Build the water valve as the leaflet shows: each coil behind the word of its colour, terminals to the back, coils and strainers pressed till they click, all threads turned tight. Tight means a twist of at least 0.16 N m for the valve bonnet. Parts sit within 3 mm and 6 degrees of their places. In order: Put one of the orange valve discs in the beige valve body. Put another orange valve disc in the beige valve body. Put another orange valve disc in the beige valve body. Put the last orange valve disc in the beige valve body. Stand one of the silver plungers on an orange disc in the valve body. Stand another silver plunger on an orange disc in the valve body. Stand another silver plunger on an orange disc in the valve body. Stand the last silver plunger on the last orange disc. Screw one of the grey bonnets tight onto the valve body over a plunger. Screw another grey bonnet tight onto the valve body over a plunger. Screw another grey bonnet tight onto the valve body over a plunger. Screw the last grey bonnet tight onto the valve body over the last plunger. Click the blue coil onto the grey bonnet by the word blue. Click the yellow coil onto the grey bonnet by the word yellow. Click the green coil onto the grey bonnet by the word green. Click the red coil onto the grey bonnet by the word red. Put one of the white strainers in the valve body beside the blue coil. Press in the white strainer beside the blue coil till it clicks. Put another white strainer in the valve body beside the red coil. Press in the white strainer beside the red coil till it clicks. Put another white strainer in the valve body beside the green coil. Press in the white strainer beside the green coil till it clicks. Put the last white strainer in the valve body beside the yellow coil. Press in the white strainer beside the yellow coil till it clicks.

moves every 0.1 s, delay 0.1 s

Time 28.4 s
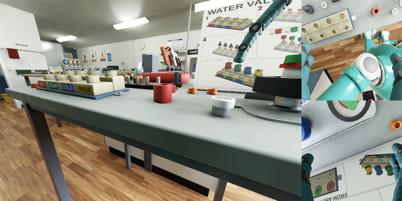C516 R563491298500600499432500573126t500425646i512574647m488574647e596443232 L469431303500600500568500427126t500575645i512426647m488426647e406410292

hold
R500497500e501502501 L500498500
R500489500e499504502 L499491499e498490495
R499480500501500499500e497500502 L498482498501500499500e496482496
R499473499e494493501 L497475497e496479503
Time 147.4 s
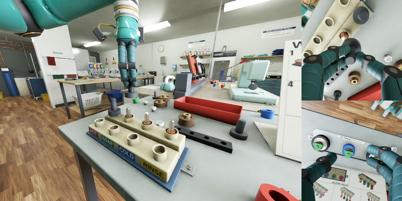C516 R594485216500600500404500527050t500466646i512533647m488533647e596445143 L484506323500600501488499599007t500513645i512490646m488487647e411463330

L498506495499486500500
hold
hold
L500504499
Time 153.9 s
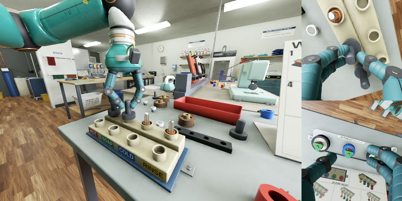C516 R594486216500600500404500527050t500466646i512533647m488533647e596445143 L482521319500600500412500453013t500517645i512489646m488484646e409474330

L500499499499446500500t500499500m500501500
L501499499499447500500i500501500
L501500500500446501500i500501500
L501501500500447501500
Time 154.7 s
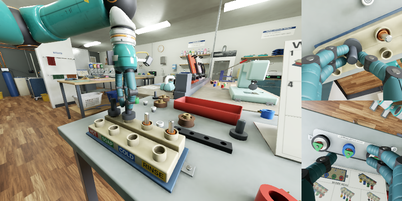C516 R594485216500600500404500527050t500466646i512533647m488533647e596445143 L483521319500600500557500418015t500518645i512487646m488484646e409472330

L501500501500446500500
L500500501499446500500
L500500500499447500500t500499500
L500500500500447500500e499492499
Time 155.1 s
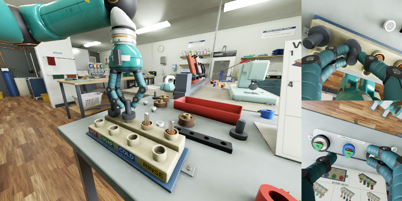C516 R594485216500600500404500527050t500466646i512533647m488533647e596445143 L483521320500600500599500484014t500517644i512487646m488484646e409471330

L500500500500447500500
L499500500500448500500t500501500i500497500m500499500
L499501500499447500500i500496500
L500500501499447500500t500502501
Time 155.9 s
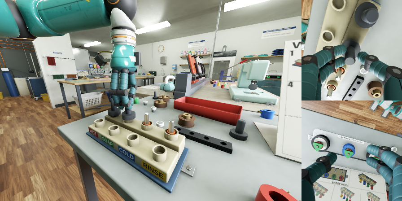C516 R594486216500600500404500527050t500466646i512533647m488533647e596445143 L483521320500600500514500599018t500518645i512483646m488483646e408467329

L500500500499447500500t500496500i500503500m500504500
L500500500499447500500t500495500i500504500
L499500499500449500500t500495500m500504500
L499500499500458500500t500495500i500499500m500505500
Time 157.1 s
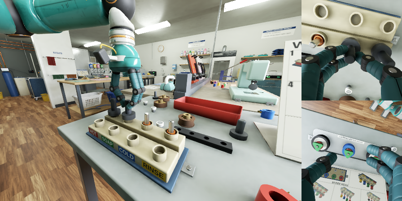C516 R594485216500600500404500527050t500466646i512533647m488533647e596445143 L482521320500600500410500544008t500512645i512486646m488489646e408465329

L501500500500543500500i500508497
L500500500500551500500
L500500499500553500500
L500499499501554500500t500491496i500509497
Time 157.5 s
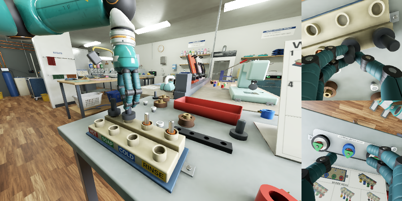C516 R594485216500600500404500527050t500466646i512533647m488533647e596445143 L483521320500600500450500587007t500512645i512486646m488489645e408466329

L500500499501555500500t500489496i500510497m500506498
L499500499501555500500t500488495m500507498
L499500500500555500500t500487494i500511496e500499500
L499500500500555501500m500507497
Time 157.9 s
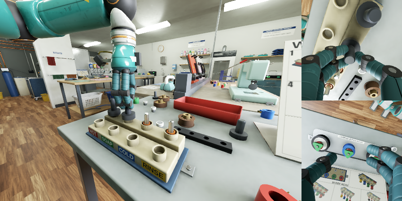C516 R594485216500600500404500527050t500466646i512533647m488533647e596445143 L483521320501600500528500596007t500512645i512486646m488490646e408468330

L498500500501555500500
L498500500501555500500
L498500500501555500500
L498500501501555500500
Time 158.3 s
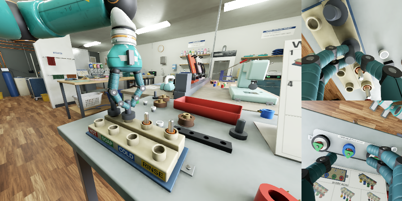C516 R594485216500600500404500527050t500466646i512533647m488533647e596445143 L483521319500600500590500544006t500512645i512487646m488490646e409469330

L497500501501555500500
L498500502501554500500
L498500502501554500500
L498500502501555500500
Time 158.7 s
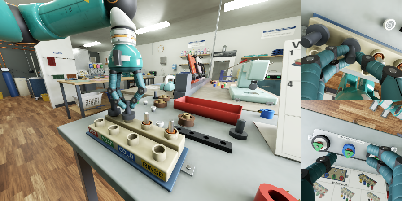C516 R594485216500600500404500527050t500466646i512533647m488533647e596445143 L483521319500600500594500465006t500512645i512487646m488490645e409470330

L498500503501554500500m500505498
L499500503501554500500
L499500503501554500500
L499500503501554500500
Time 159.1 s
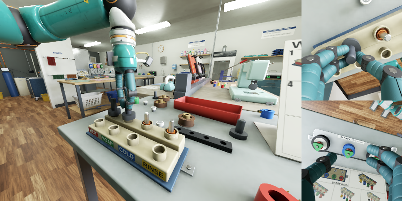C516 R594485216500600500404500527050t500466646i512533647m488533647e596445143 L483521319500600500539500408006t500513645i512488646m488491645e409472330

L499500503501555500500
L500500503500555500500
L500500503500555500500
L500500502501555499500e499499499
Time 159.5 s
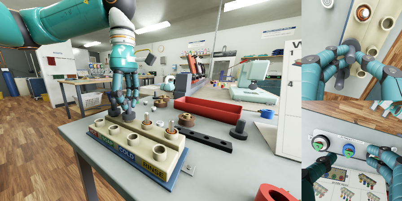C516 R594485216500600500404500527050t500466646i512533647m488533647e596445143 L483521319500600500469500405006t500513645i512487646m488491645e409473330

L500500502501554499500
L500499502500553500500
L501499502500547500500
L501500501501538500500
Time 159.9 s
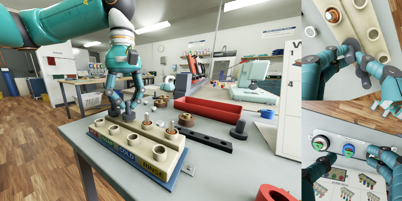C516 R594485216500600500404500527050t500466646i512533647m488533647e596445143 L482521319500600500406500467006t500512645i512487646m488490645e409474330

L501500501501522500500
L500499501500508500500
Lt500488494i500509496m500503499
Lt500486494i500511496m500504499
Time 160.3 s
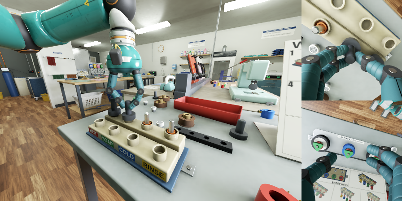C516 R594485216500600500404500527050t500466646i512533647m488533647e596445143 L482522320500600500400500502006t500512645i512487646m488490645e409475330

L501500500t500490496i500508497m500504499
Lt500497499i500503499m500502499
Lt500501500i500499500m500499500
Lt500502500i500498500m500498500
Lt500503500i500497500m500496500
L500500500i500497500
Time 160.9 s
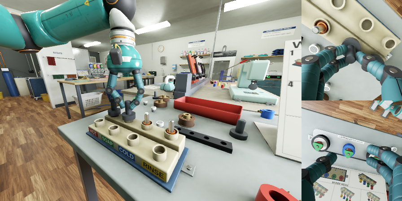C516 R594485216500600500404500527050t500466646i512533647m488533647e596445143 L482521320500600500400500502009t500514645i512486646m488489646e409475330

hold
Lt500502500i500499500m500498500
L500500500500499500500m500497500
L500500500500493500500m500497501
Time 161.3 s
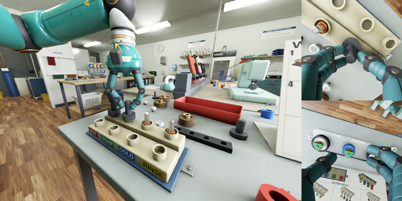C516 R594485216500600500404500527050t500466646i512533647m488533647e596445143 L482521320500600500400500502016t500517645i512483646m488486646e409475330

L500500500500484500500t500501500
L500500500500470500500
L500500499500457500500
L500500499500451500500
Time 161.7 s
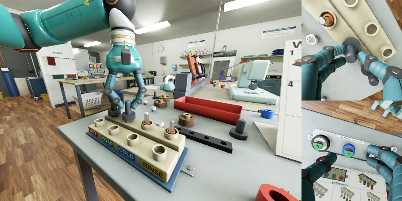C516 R594485216500600500404500527050t500466646i512533647m488533647e596445143 L482521320500600500405500469018t500518646i512483646m488483647e409475330

L500500499500448500500
L500500500499447500500
L500500500499447500500
L501500500500447500500
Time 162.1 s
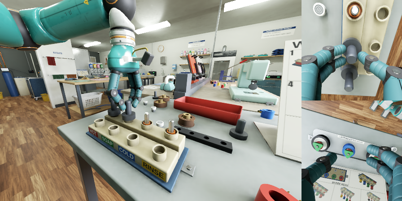C516 R594485216500600500404500527050t500466646i512533647m488533647e596445143 L483522319500600500454500411018t500518646i512483646m488483647e409473330

L501500500500447500500
L501500500500447500500
L500499500500447500500
L500499500500447500500
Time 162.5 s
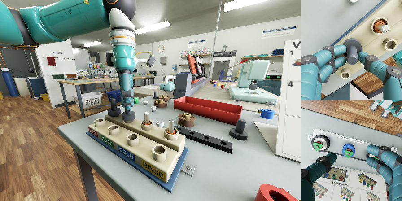C516 R594485216500600500404500527050t500466646i512533647m488533647e596445143 L483521319500600500531500405018t500518646i512483646m488483647e409472330

L501500500499447500500
L501501501499447500500
L500500501500447500500
L500500501500447501500
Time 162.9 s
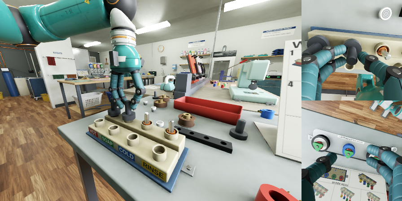C516 R594485216500600500404500527050t500466646i512533647m488533647e596445143 L483522320500600500590500456018t500518646i512483646m488483647e409471330

L500500500500447500500e500495500
L500500500500448500500
L500500500499448500500
L500499501499447500500
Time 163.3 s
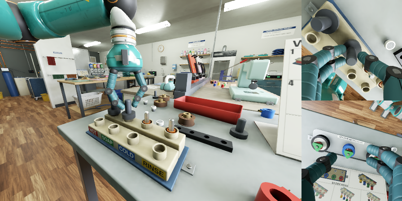C516 R594485216500600500404500527050t500466646i512533647m488533647e596444143 L483521320500600500595500533018t500518646i512483646m488483647e409469330

L499500501500447500500
L499500501500447501500
L500500500499447500500
L500500500499447500500
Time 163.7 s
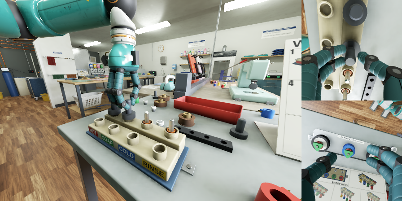C516 R594485216500600500404500527050t500466646i512533647m488533647e596444143 L483521320500600500543500590018t500518646i512483646m488483647e409468330

L499500500500446500500
L499500500500447500500
L500500500500447501500t500496500i500504500m500504500
L500500499499447501500t500495500m500505500
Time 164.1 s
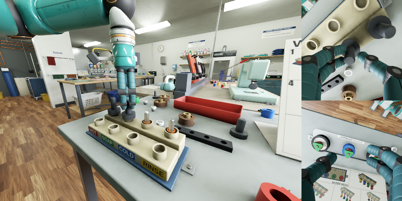C516 R594485216500600500404500527050t500466646i512533647m488533647e596444143 L483521320500600500466500594018t500518646i512483646m488483647e408466329

L500500499499449500500t500495500i500504500m500505500
L499500500500458500500t500495500i500505500m500505500
L500500500500469500500t500499500i500500501m500501500
L500500500500483500500t500495498i500503499m500505498
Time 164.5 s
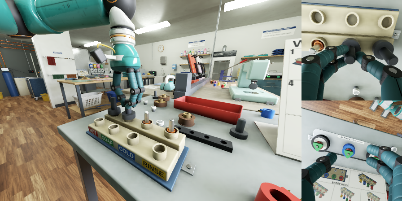C516 R594485216500600500404500527050t500466646i512533647m488533647e596444143 L482521320500600500414500551009t500514646i512487647m488487647e408466329

Lt500490495i500507496m500508496
Lt500486493i500511495m500510495
Lt500491496i500507497m500506497
L500499500500503500500m500505498
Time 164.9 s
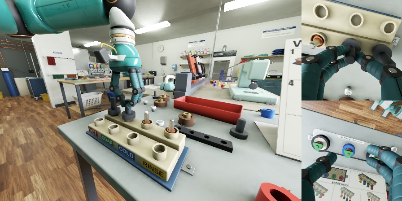C516 R594485216500600500404500527050t500466646i512533647m488533647e596444143 L482521320500600500410500543007t500512645i512487646m488489646e408465329

L500499500500515500500
L501500500500530500500
L501500501500543500500e500498500
L500500500500551499500
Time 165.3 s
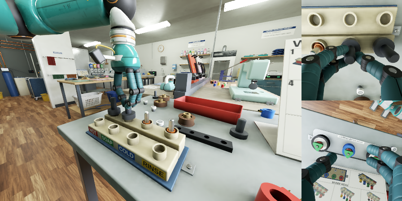C516 R594485216500600500404500527050t500466646i512533647m488533647e596444143 L482521320500600500422500562007t500512645i512487646m488489646e408466329

L500500500501554499500
L500500500501555500500
L500499500500555500500t500491496i500509497m500506498
L500500500500555500500t500489495i500510496m500507497
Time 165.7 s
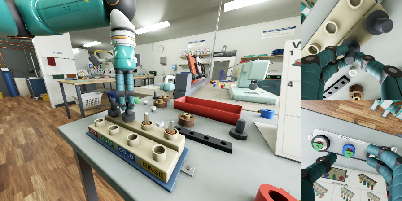C516 R594486216500600500404500527050t500466646i512533647m488533647e596445143 L483522320500600500488500599007t500512645i512487646m488489646e408467329

L499500500501555500500t500488495i500511496m500508497
L499500500501554500500
L499500500501554500500
L498500500501554500500i500510496
